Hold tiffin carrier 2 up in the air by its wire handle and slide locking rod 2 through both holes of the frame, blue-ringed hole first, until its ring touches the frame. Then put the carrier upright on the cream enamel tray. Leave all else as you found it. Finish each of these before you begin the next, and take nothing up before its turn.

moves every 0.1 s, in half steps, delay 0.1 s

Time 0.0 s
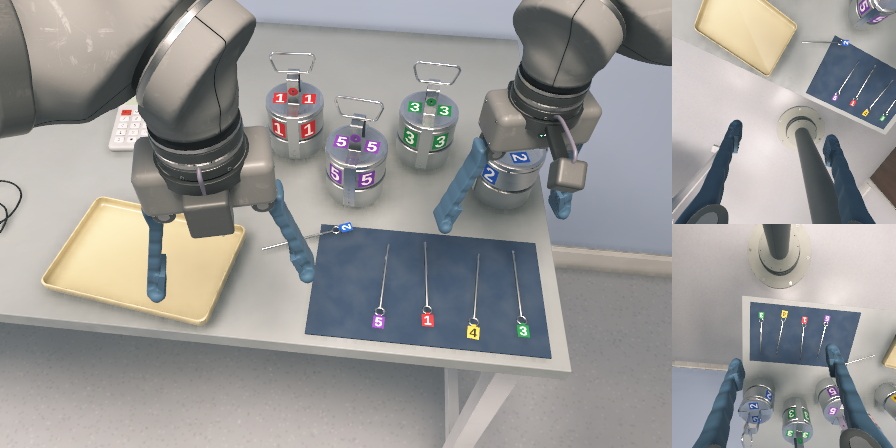C551 R547622353500600500401500486124e628555334 L474610325500600500599500515124e419520268

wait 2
L494498501500498500500
L486496502502492500500
L475494505502486500500
L463492505504480501500
L451492506504474499500
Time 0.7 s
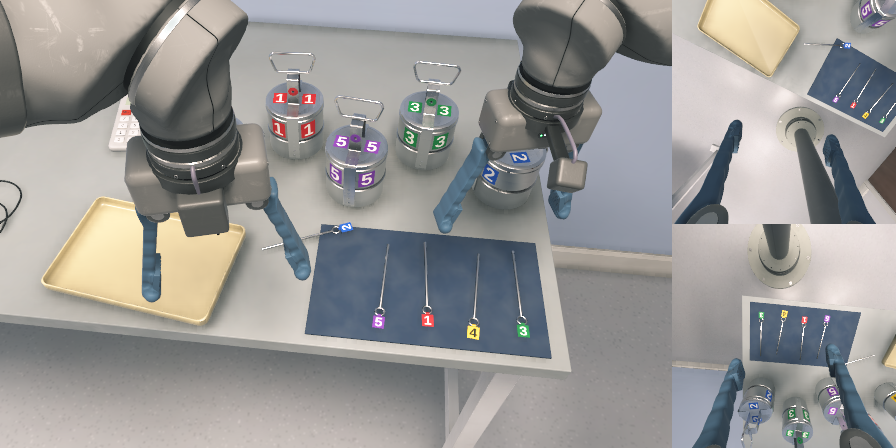C551 R547622354500600500401500486124e628555334 L473610325500600501598500518124e418521267

L441490506506470499500e476514452
L431490505506464499500e475518446
L425492504506458497500e474522440
L419494501507452495500e470532435
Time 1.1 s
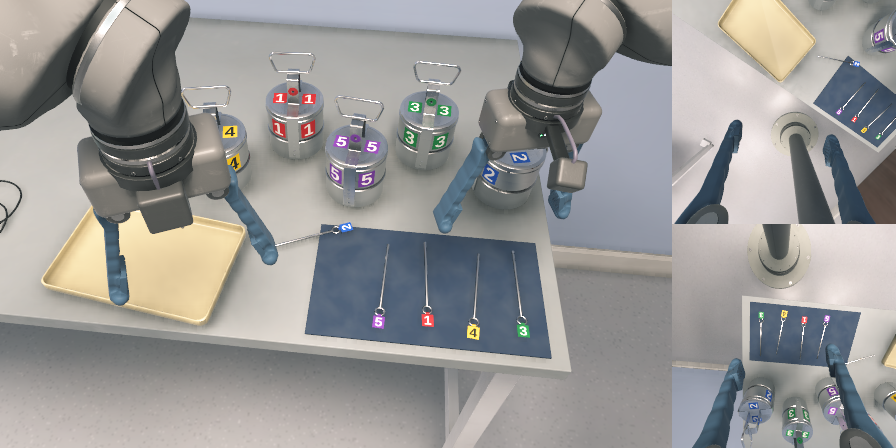C551 R547622354500600500401500486124e628555334 L466609326500600503595499530124e414523260

L413500498507450493500
L416504495505446493500
L418512493503444490500
L424522492502444486500e470572441
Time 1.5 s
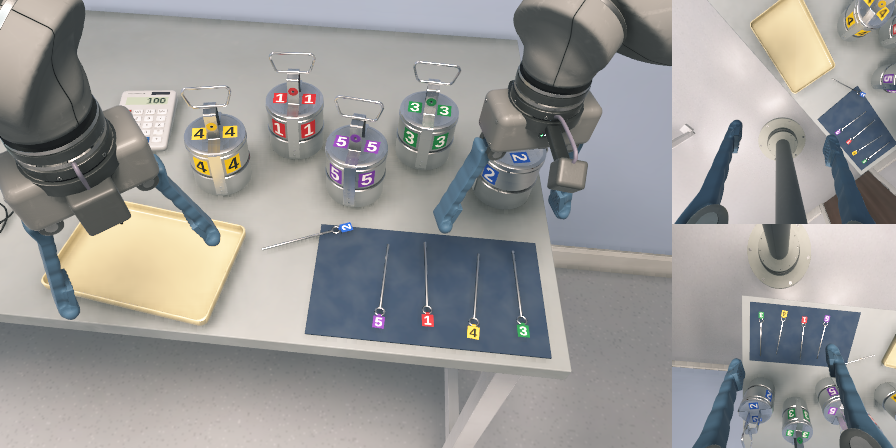C551 R547622354500600500401500486124e628555334 L451608326503600508583493556124e409530249

L433532491502444484500e471582446
L444540493500444482500e474592456
L460550497497446479500e476600469
L475556503495450477500e480606485
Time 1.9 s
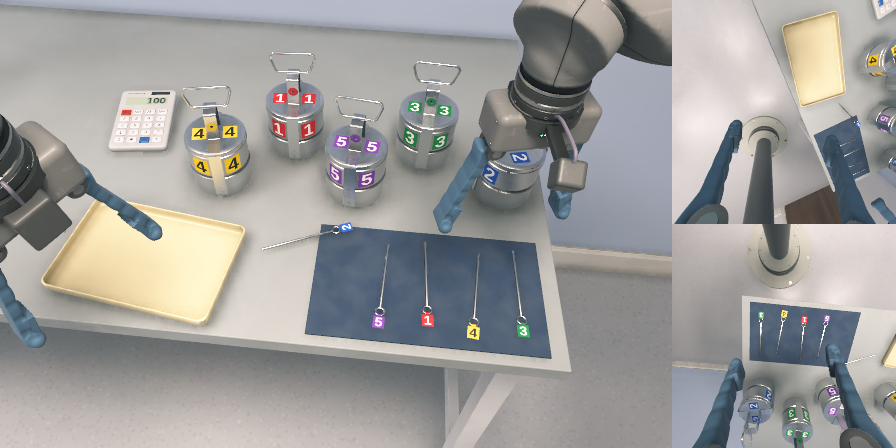C551 R547622353500600500401500486124e628555334 L440612325509599511561486578124e404542240

L493564509493454477500e486610500
L512566518491458479500
L531568526489462478500e497612536
L546564536487466480500e503608553
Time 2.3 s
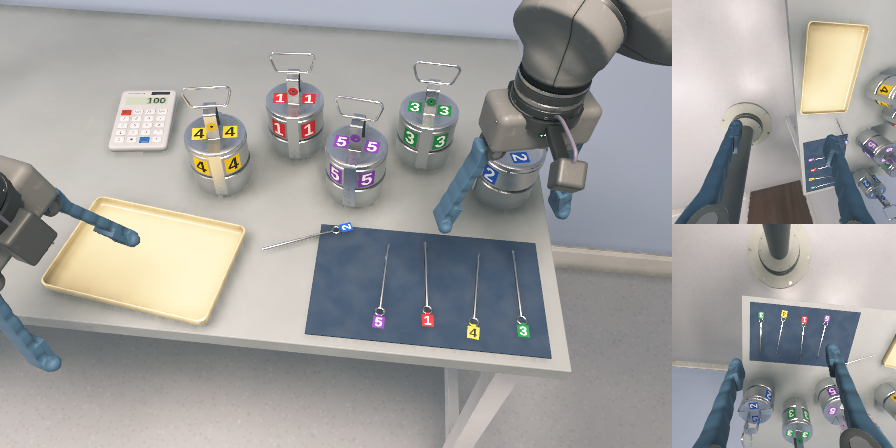C551 R547622353500600500401500486124e628555334 L437621326519598512536482591124e401559238

L561560544486472482500e509600568
L574552550486476486500e515588583
L583544556485482490500e522574594
L589536558485486494500e529558603
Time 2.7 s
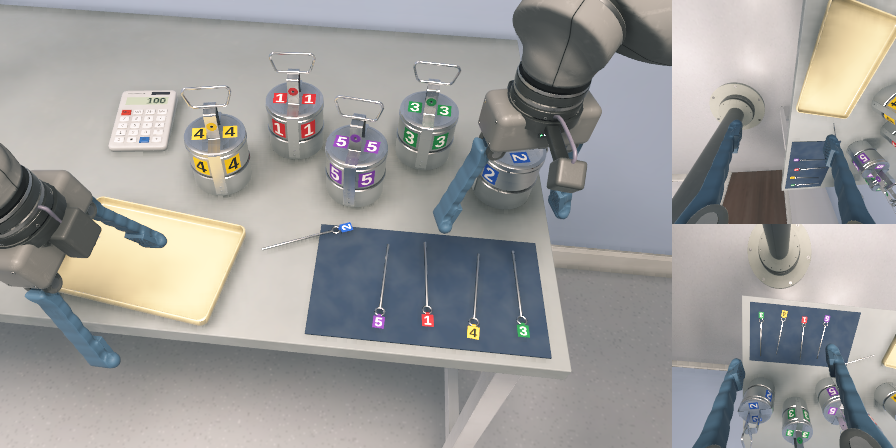C551 R547622353500600500401500486124e628555334 L445631332527596508518486597124e402575247

L591526561486490498500e532542609
L591518561487492504500e537526612
L587508558489494509500e540512610
L583500558490494513500e542498609
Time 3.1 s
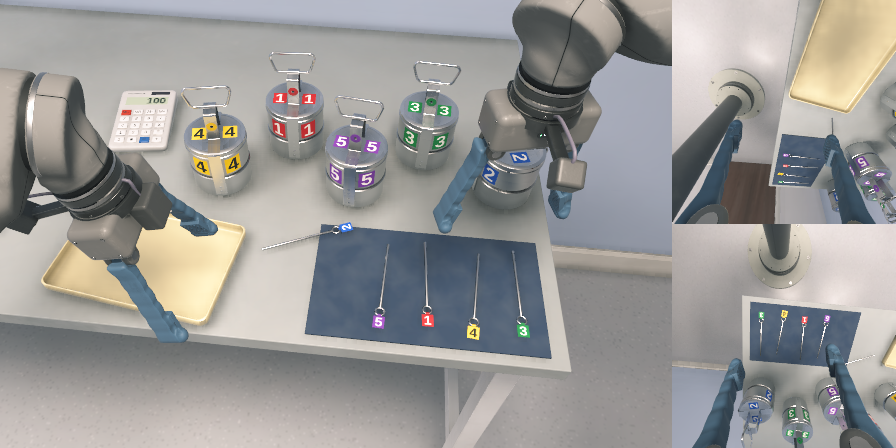C551 R547622354500600500401500486124e628555334 L459636341529596502511494599124e407584264

L575494555494494515500e545488603
L568488549496496518500e546478597
L560484546497496520500e545470589
L551480543499496522500e544464581
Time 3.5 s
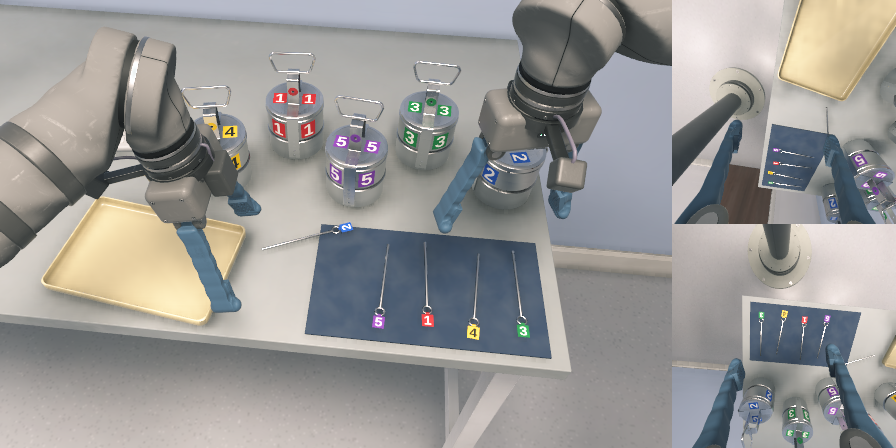C551 R547622354500600500401500486124e628555334 L472635350522597498508500600124e414583280

L543478540501496522500e541460572
L534478535501496520500e538460562
L528478532502496518500e535462553
L523480527502496516500e530464544
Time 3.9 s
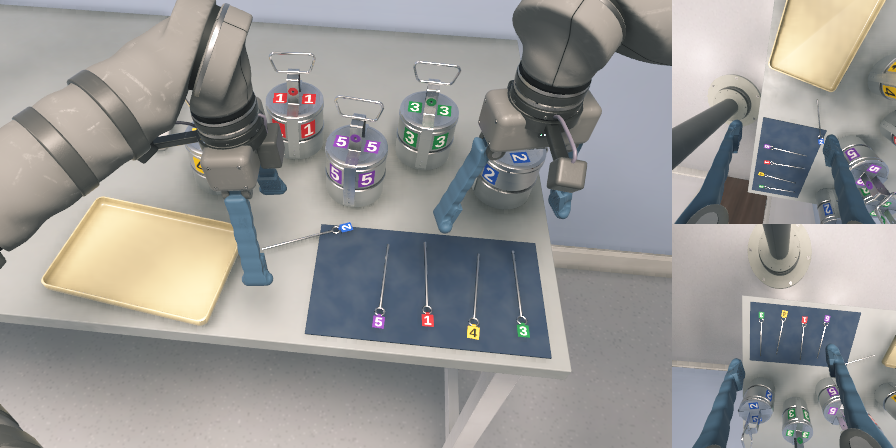C551 R547622354500600500401500486124e628555334 L479632356511599498506501600124e420577292

L517482522504496515500e525468536
L512486518504496513500
L508490513
L505494507501498506500
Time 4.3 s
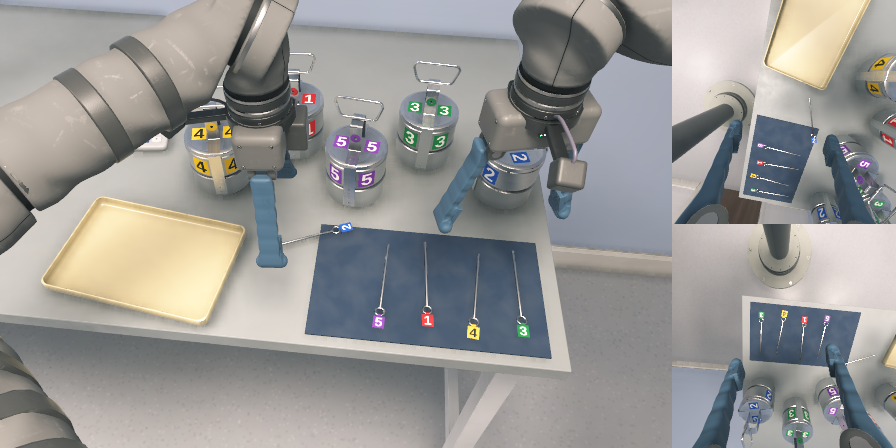C551 R547622354500600500401500486124e628555334 L482629360503600499504500600124e425572299

L501496504
hold
hold
L500500500
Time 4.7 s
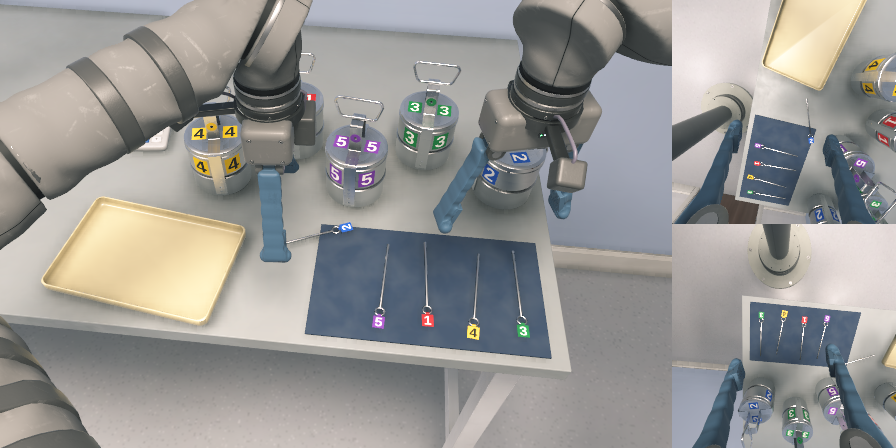C551 R547622354500600500401500486124e628555334 L483629361500600500503500600124e426571300

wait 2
R503498508500510500460 L501504504500498500460
R508494517500520500460 L503508508500496500460
R514488534500540500460 L504518517500492500460
R520484549500560500500 L507526525500488500500
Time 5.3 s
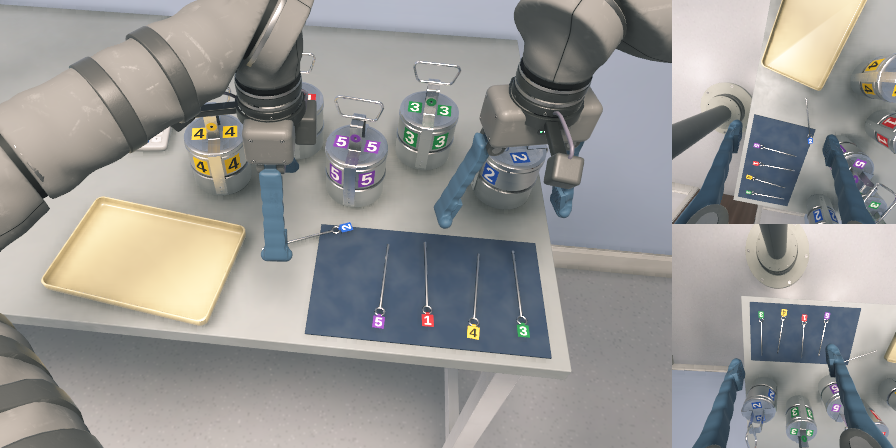C551 R548622355500600500400500492124e628555334 L483629362500600500502500600124e426571301

R527478566500582500460 L510534534500484500460
R534474581500598500460 L513542542500480500460
R536470590500610500466 L514546546500478500460
R538470592500616500500e494504501 L514550548500476500460
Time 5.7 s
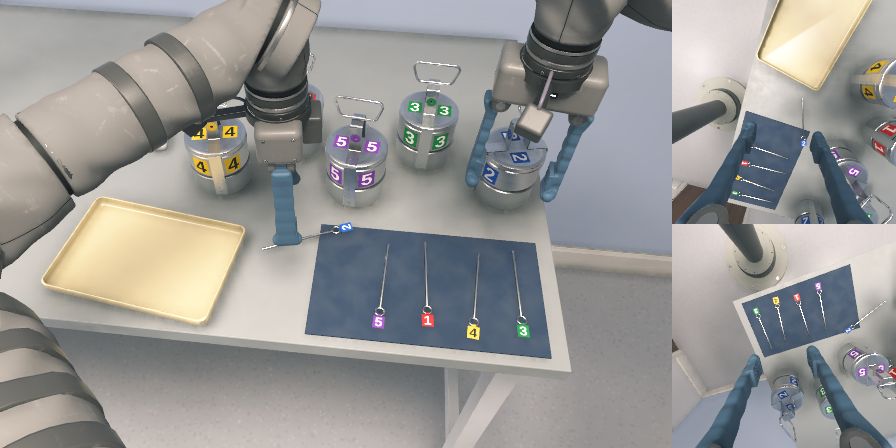C551 R552619365500600500406500534058e629555334 L484635367500600499493501600079e429573303

R537474588500620500500 L512554546502478500460
R534480581500620500500 L512556544502480500482
R531486573502620498500 L511558540502482500500
R527490566502620498500 L510560534502482500500
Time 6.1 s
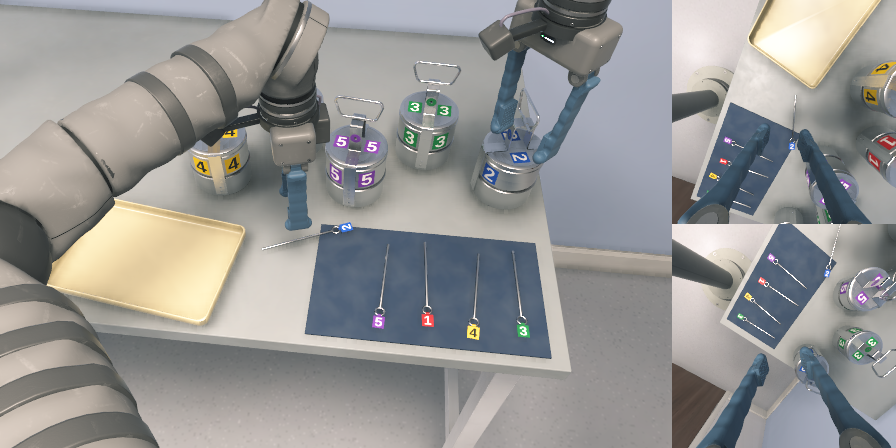C551 R557615379499600499445501584050e628555334 L486643374500600499481501598040e435578308

R524494560502620498500 L508556529502486500500
R523498558502622500500e481518504 L507550523502488500500
R521500553500622500500e479520505 L506536519
R523500554500622500500e477520505 L504526513500494500500
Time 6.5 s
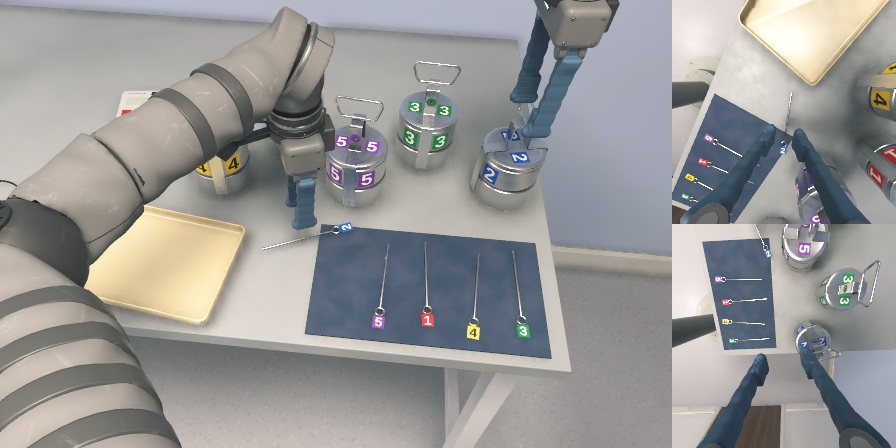C551 R561613387500600500499500600050e625557335 L487651378500600500474500597026e440583310

R523500554500620498500 L501516508
R521500553502620498500 L501508504
R521502553502618498500
R521500551502616500500
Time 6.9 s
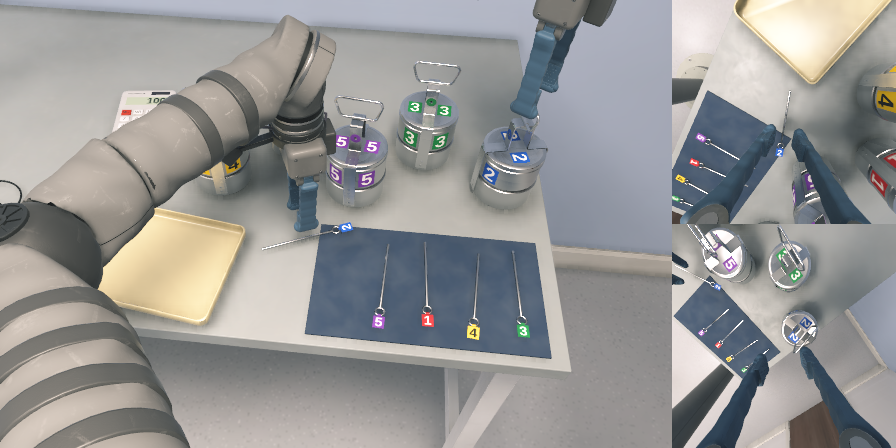C551 R564614397500600499567501574050e621559336 L488654380500600499472501596026e441585311

R520500547500606500500
R517500541500592500500
R512500530500570498500
R509502521502550498500
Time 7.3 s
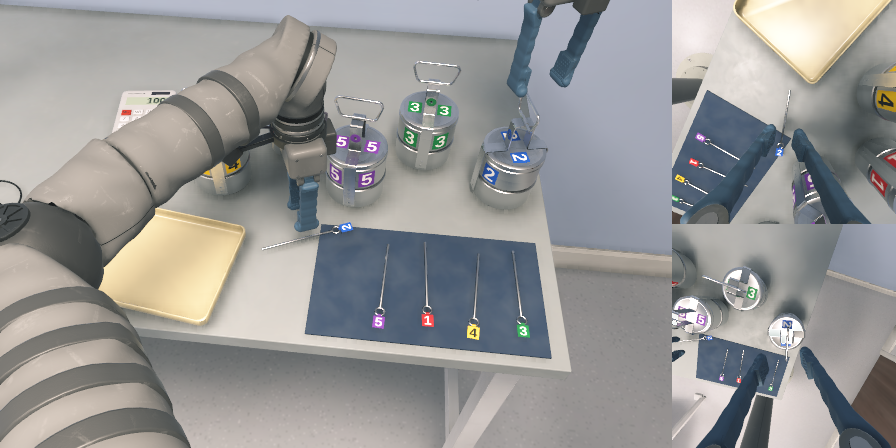C551 R567614404499600499596501527050e615560336 L488654380500600500472500596026e442585311

R506500513502530498500
R503500506
hold
hold
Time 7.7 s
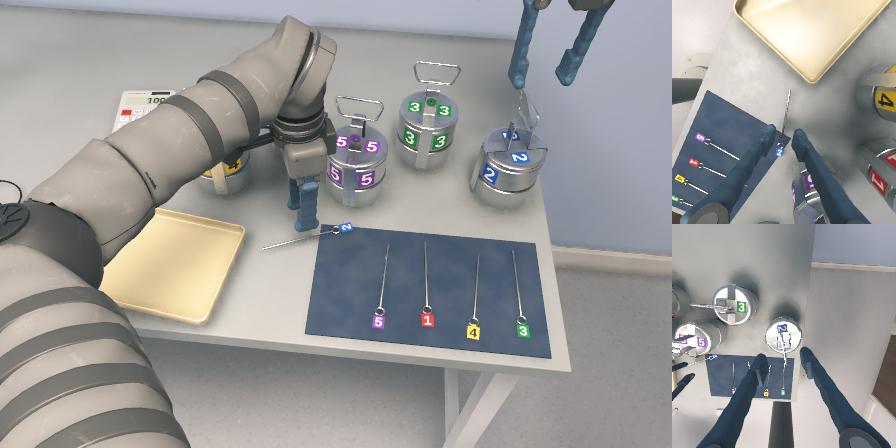C551 R568614406500600500599500510050e613560336 L488654380500600500472500596026e441585311

hold
R500514500500500500500
R498528498
R498552498500502500500
R499566496
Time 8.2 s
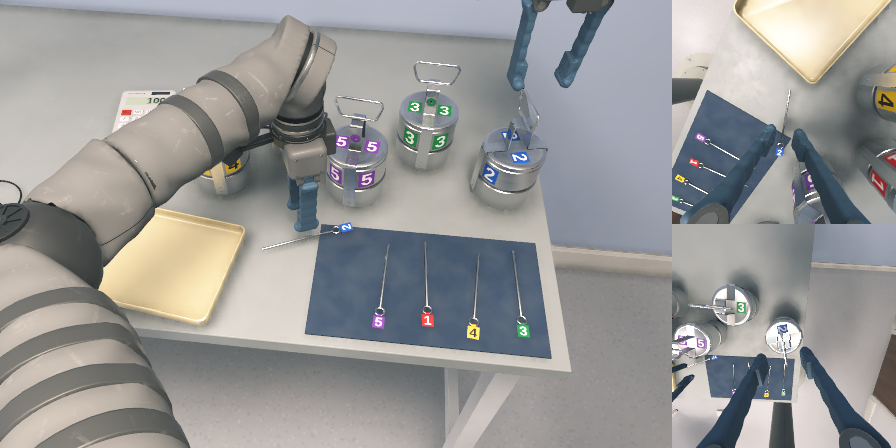C551 R568615406500600500599500510050e613561336 L488654380500600500472500596026e441585311

R499568496500502500500
R498556498500502500500e506542499
R498536498
R500520500
